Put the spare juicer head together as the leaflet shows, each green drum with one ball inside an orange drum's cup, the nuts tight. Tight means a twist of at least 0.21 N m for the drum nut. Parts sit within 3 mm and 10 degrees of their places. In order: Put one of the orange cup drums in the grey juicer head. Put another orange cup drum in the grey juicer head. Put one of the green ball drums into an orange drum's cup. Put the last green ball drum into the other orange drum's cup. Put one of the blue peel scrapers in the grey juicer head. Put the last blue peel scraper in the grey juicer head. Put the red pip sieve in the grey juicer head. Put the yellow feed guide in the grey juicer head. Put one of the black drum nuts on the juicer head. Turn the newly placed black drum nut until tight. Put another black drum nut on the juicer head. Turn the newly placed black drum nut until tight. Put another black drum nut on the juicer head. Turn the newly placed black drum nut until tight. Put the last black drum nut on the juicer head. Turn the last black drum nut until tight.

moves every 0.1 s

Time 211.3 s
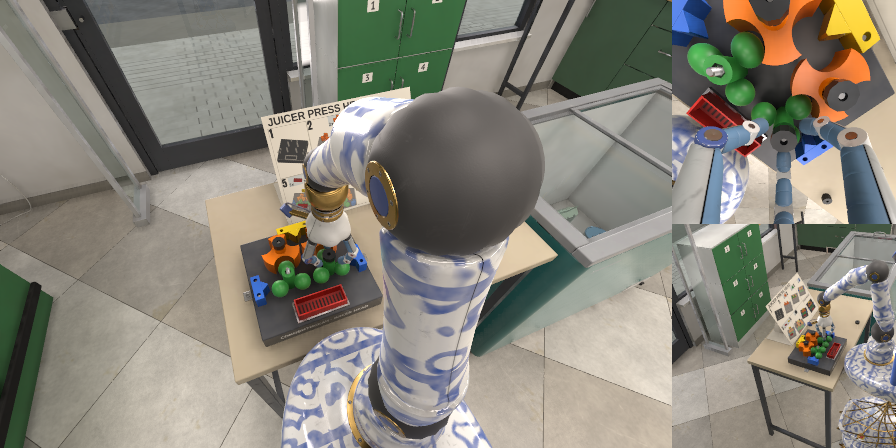C551 R496645345500600500578500563041t500471646i525514646m475514646e516530285 E479551

R500499500499438500500
R500500500500438500500
R500500500500438500500
R500500500500438500500
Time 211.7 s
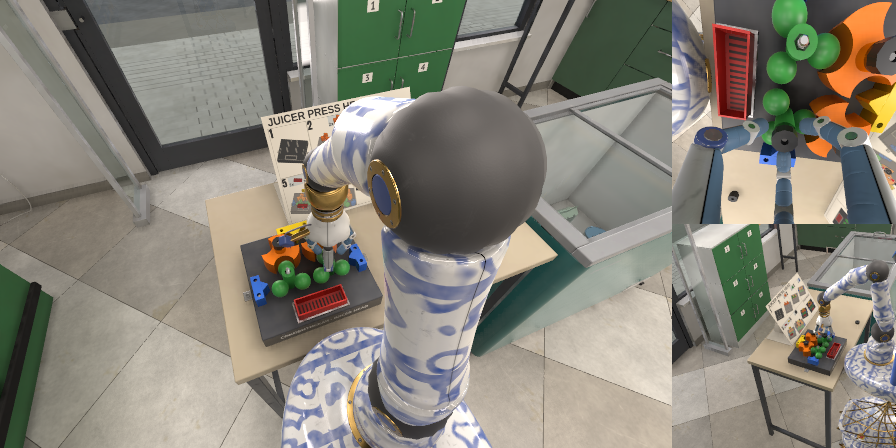C551 R496645345500600500489500599041t500471646i525514646m475514646e517530285 E479551

R500500500499438500500
R501499500499438500500
R500499500500437500500
R500500500500438500500
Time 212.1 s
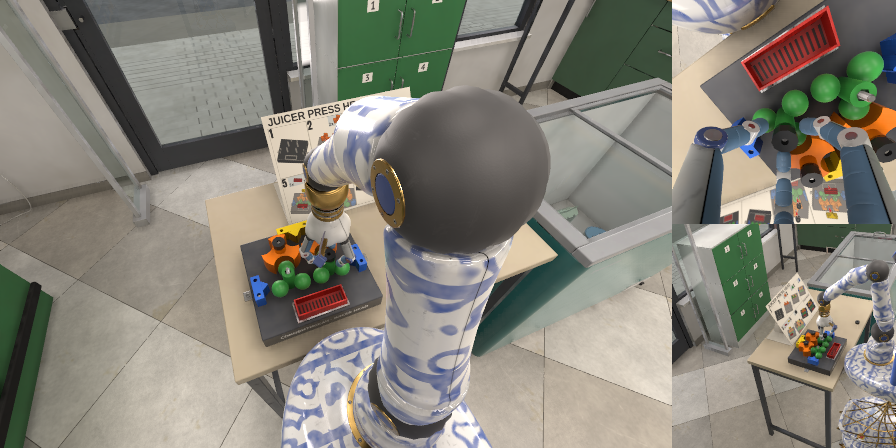C551 R496645345500600500422500562041t500471646i525514646m475514646e517530285 E479551

R500500500500438500500
R500500500499438500500
R500500500499438500500
R500500500500438500500t500502500i498499500m502499500
